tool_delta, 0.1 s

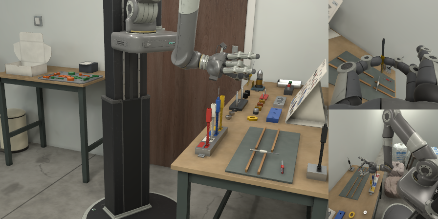R 344 275 1444, 94 16 -30, -17 -55 -82, 4, tips 0 -16 158, 30 97 176, 0 11 160, -30 95 177. Base. Camera 556, 0 28 96, 100 -2 0

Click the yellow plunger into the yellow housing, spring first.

R498485484488501515496t500506497i500500500m500489495r500500500
